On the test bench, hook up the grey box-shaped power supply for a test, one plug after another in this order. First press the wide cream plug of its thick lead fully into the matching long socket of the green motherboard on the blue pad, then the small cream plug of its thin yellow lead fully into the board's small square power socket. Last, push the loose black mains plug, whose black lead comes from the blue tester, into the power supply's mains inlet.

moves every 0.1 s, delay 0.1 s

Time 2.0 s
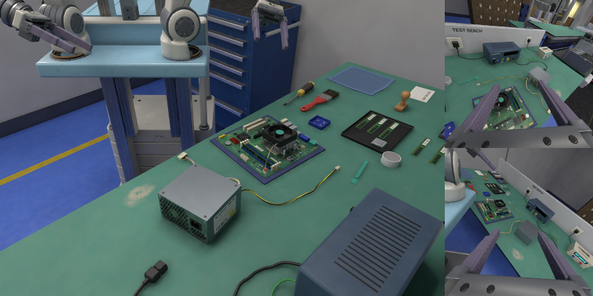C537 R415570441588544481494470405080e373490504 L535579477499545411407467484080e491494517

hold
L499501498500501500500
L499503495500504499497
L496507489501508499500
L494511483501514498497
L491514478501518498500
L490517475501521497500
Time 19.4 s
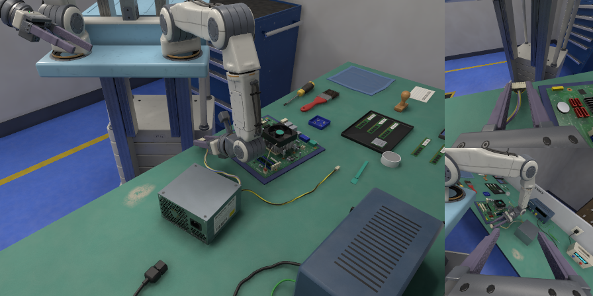C537 R415570441588544481494470405080e373490504 L482651459445543572580502560029e505555436

L512496495485514503500
L513496494483515503500
L514496494482515504500
L514496493482515504500
L514497493482515503500
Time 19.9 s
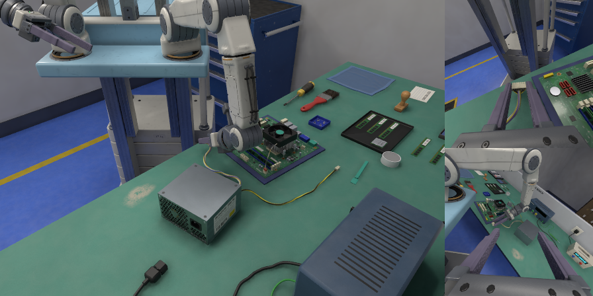C537 R415570441588544481494470405080e373490504 L487649457457557570590517541029e502546438

L514497493482516503500
L514497494482516503500
L515497494482516504500
L515498493482515504500
L515498493482515504500
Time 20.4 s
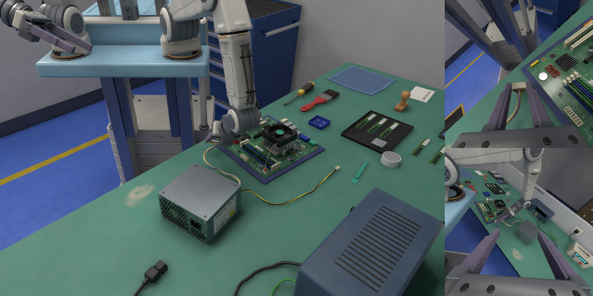C537 R415570441588544481494470405080e373490504 L493648454469573561595529513029e499536441

L514498493483515503500
L514497494483515503500
L514498493482515503500
L515498493482515504500
L514498493482515504500
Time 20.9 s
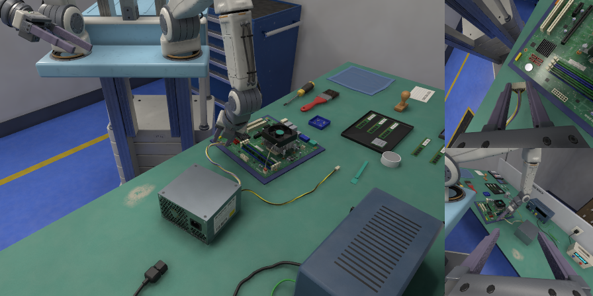C537 R415570441588544481494470405080e373490504 L499648451477586546593533484029e499527447

L514498493482516503500
L514499494482515503500
L515499494482515503500
L515499494482515504500
L514499494483515503500
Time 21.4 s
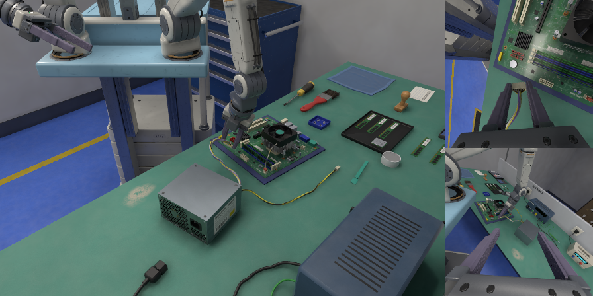C537 R415570441588544481494470405080e373490504 L505647449481594528585530456029e501520454

L510499495488511502500
hold
hold
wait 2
L501500499498501501500
L503500498495504502500
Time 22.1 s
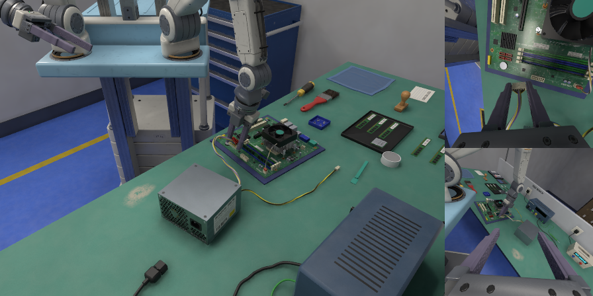C537 R415570441588544481494470405080e373490504 L508647447482597517578525443029e503517459

L506500497492507502500
L509500496489509502500
L511500495487511503500
L512501495486512503500
L514503494486512503500
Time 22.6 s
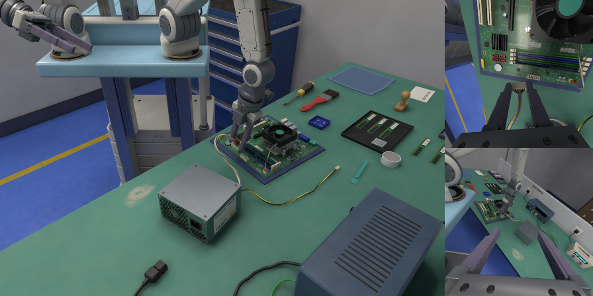C537 R415570441588544481494470405080e373490504 L511647446480598508571520433029e506517462

L515505494487511502500
L514505494489509502500
L511505495492506501500
L507503496
hold
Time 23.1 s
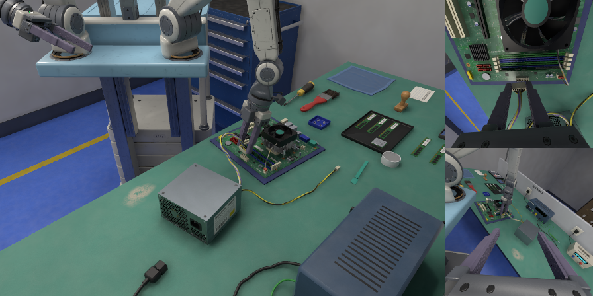C537 R415570441588544481494470405080e373490504 L516649444477597494560510421029e512518465

hold
L500500500500501501500
hold
hold
L500499500500500500500
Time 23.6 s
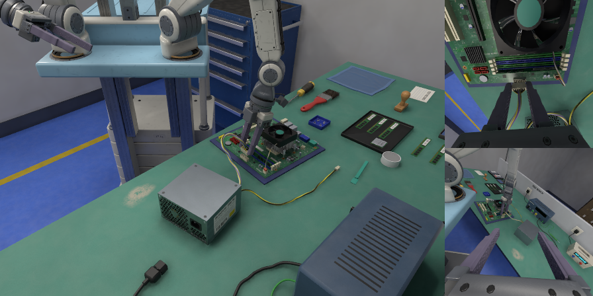C537 R415570441588544481494470405080e373490504 L517649443476597493559509420029e513519465

hold
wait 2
L500502501
L500504501
L500506501
L500506500
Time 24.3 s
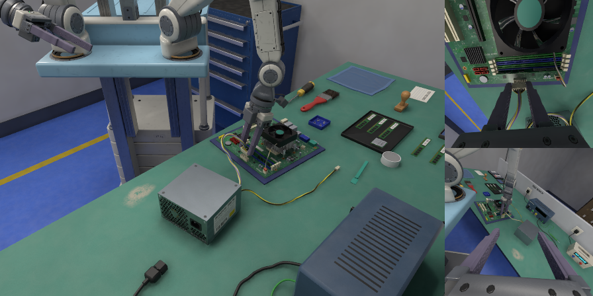C537 R415570441588544481494470405080e373490504 L517650443477597494559509420029e513519465

L500505499
L499504499
L498503498
hold
L499501498
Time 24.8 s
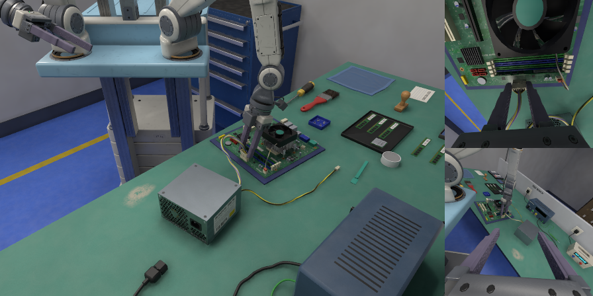C537 R415570441588544481494470405080e373490504 L517652443477597494559509420029e514521464

L500501498
L500501498499500500500
L500501498498500501500
L499501499494499503500
L499501500491499506500
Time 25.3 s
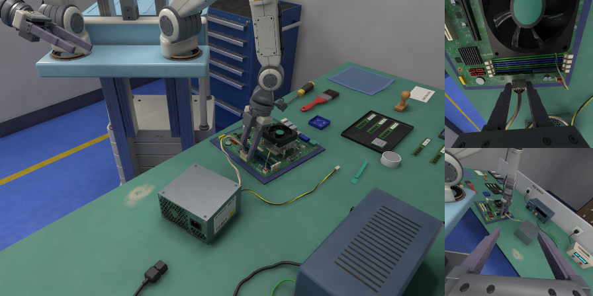C537 R415570441588544481494470405080e373490504 L517653443476597493559508420029e514521464

L499502500489498507500
L500502501489499507500
L500501501489498507500
L500501501489499507500
L500501501491499508500
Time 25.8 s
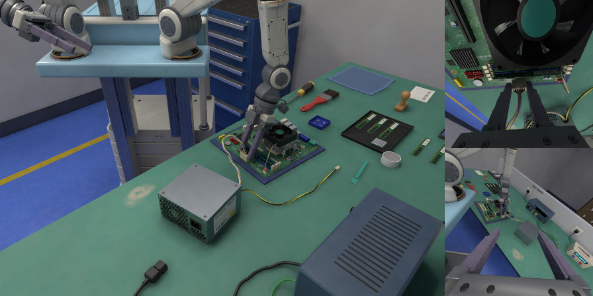C537 R415570441588544481494470405080e373490504 L517653443468592478560502420029e520524468

L500501501493500507500
L500501500497500504500
L500500500500500499500
L499501500503500496500
L499502500503500496500
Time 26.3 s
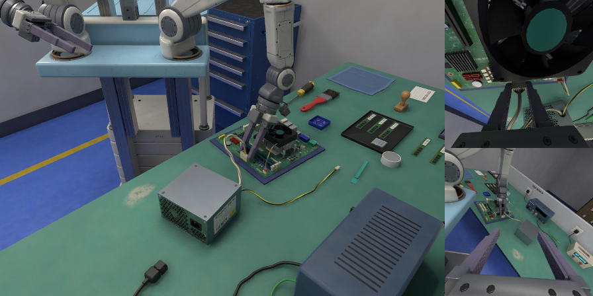C537 R415570441588544481494470405080e373490504 L517654443463589472560499420029e525526471

L499502500502500497500
hold
hold
hold
L499504500
L499506500
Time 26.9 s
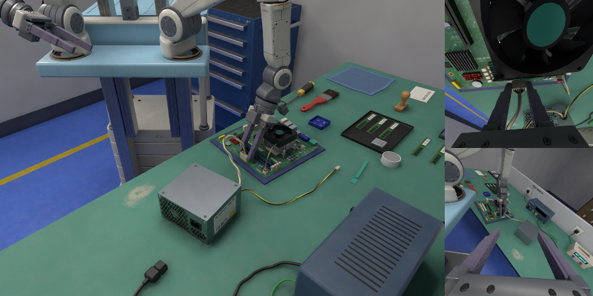C537 R415570441588544481494470405080e373490504 L517654443466590474560499420029e523525470

L498509499
L498511499
L498513499501500500500
L498515499
hold
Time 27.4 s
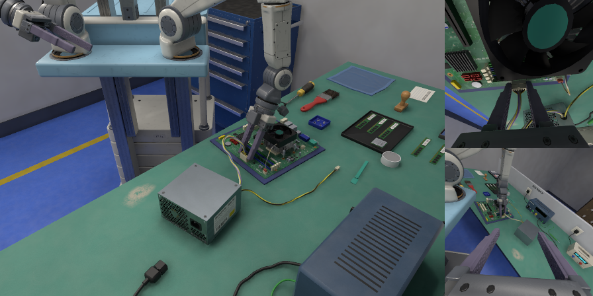C537 R415570441588544481494470405080e373490504 L517655443466590473560499420029e524526470

hold
L498509499
L498505500
L499501500
L500497501
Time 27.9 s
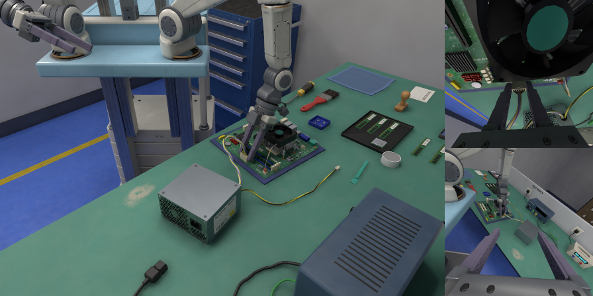C537 R415570441588544481494470405080e373490504 L517655443465590473561500420029e524526470

L500495501
L500493501
hold
L500496500
hold
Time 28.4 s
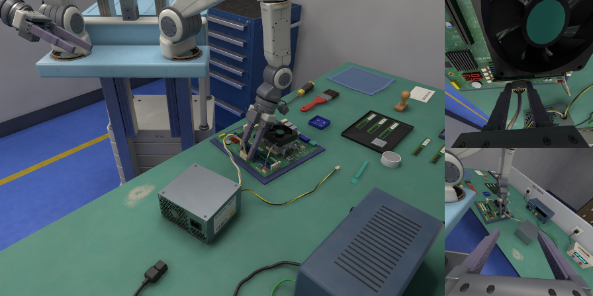C537 R415570441588544481494470405080e373490504 L517653443466590474560500420029e523525470

hold
L500500499
L500502499500500500511
hold
L500502500
hold
L500500501
